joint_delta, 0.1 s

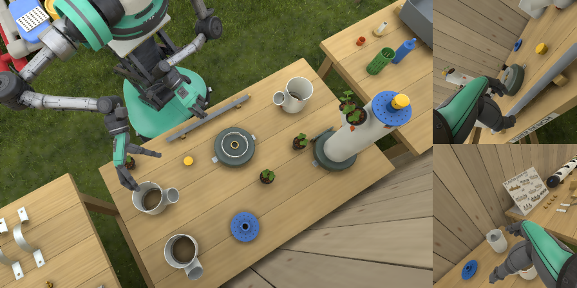R joints 49 87 -31 126 -147 72 -40, 572 -393 313, 79 21 -58, 25 -97 -1, 96, tips 15 -12 123, 21 106 124, 4 106 125, -13 107 122, -28 104 102. L joints 43 5 -74 107 -29 -99 46, 456 -70 85, 40 33 -85, -91 26 -33, 53, tips 15 -13 124, 24 -81 125, 6 -81 125, -10 -40 66, -22 -39 60. Torso joints 177. Base. Camera 859 -390 1138, -23 23 -95, 72 69 0

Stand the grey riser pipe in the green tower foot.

R500500500500500500500500i500500500r500500500 L489522504469499552528489t500494500i500505500m500505500r500500500l500500499 B500500500
